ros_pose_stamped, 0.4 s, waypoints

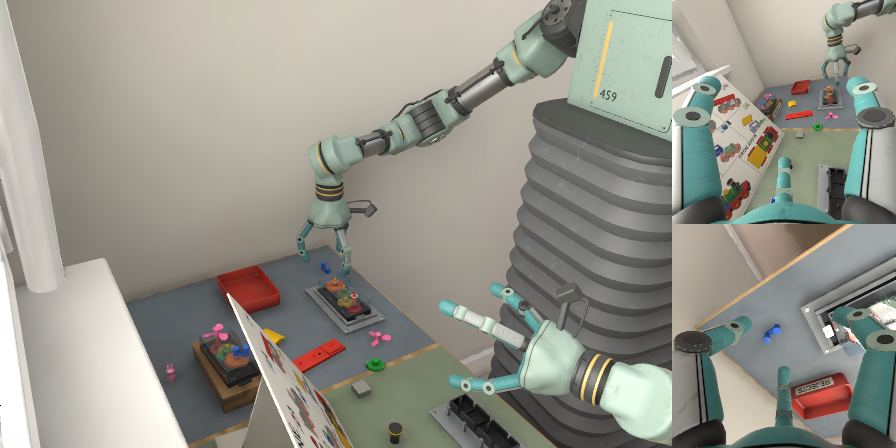R 478 -367 52, 0 0 -100, 79 61 0, 94, tips 0 -49 147, 59 32 145, -43 25 147. L 482 155 232, 44 -90 -7, -87 -44 23, 142, tips 0 82 147, 71 -41 147, -71 -41 147. Base. Camera 895 665 723, -34 -81 -47, -92 38 1
right_pose: {position: {x: 0.4781, y: -0.3670, z: 0.0517}, orientation: {x: 0.439, y: 0.898, z: -0.001, w: 0.001}}
right_gripper: {position: 0.0943}
right_thumb: {thumb_x: 0.0000, thumb_y: -0.0489, thumb_z: 0.1465}
right_index: {index_x: 0.0590, index_y: 0.0320, index_z: 0.1449}
right_middle: {middle_x: -0.0428, middle_y: 0.0248, middle_z: 0.1466}
left_pose: {position: {x: 0.4823, y: 0.1552, z: 0.2325}, orientation: {x: 0.660, y: -0.314, z: 0.533, w: 0.425}}
left_gripper: {position: 0.1421}
left_thumb: {thumb_x: 0.0000, thumb_y: 0.0820, thumb_z: 0.1466}
left_index: {index_x: 0.0711, index_y: -0.0411, index_z: 0.1465}
left_middle: {middle_x: -0.0711, middle_y: -0.0410, middle_z: 0.1465}
base: {forward: 0.0000, left: 0.0000, turn_left: 0.000}

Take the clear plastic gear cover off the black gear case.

right_pose: {position: {x: 0.4908, y: -0.2184, z: 0.0730}, orientation: {x: 0.443, y: 0.896, z: -0.001, w: 0.001}}
right_gripper: {position: 0.0834}
right_thumb: {thumb_x: 0.0000, thumb_y: -0.0488, thumb_z: 0.1465}
right_index: {index_x: 0.0429, index_y: 0.0250, index_z: 0.1464}
right_middle: {middle_x: -0.0426, middle_y: 0.0248, middle_z: 0.1466}
left_pose: {position: {x: 0.4827, y: 0.1562, z: 0.2322}, orientation: {x: 0.660, y: -0.313, z: 0.533, w: 0.426}}
base: {forward: 0.0001, left: 0.0000, turn_left: -0.001}
